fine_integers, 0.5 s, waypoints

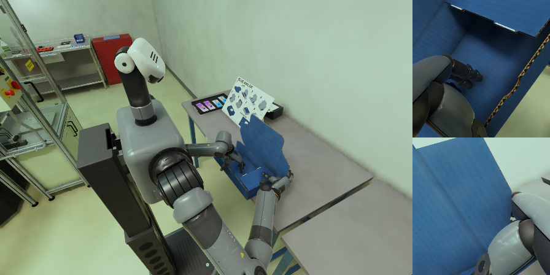R 568 -110 982, 40 87 -30, 92 -36 17, 96, tips 19 -13 122, 29 106 124, 6 107 125, -18 107 121. L 412 54 916, -27 9 -96, -91 29 29, 96, tips 18 9 122, 29 -106 123, 6 -109 124, -18 -107 121. Base. Camera 23 -527 1737, 30 70 -64, 90 -43 -5
56822,-11050,98176,-17132,-13264,-14066,9600,1877,-1336,12181,2903,10567,12358,560,10684,12507,-1801,10726,12119,41249,5406,91626,17469,-23794,-3587,9600,1838,906,12187,2907,-10610,12344,560,-10873,12433,-1800,-10720,12120,0,0,0

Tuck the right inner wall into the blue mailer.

57103,-10773,97667,-17525,-13345,-14040,9600,1665,-1259,12223,2926,10591,12374,560,10697,12506,-1756,10731,12120,41131,5460,90862,17175,-23665,-3811,9600,1703,749,12196,2877,-10520,12344,560,-10978,12420,-1784,-10740,12123,-3,-1,2
